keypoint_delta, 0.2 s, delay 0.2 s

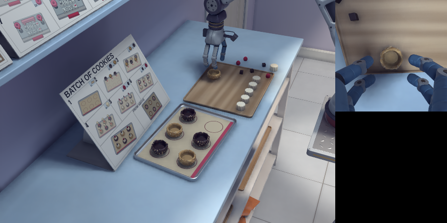R 158 798 1392, 0 100 0, -47 -1 -88, 57, tips 18 -37 146, 18 37 146, -18 36 146, -18 -37 146. Camera 1743, -3 60 80, 100 5 0

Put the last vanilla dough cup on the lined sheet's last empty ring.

R500509500502500505498501497t500500500i500500500r500500500
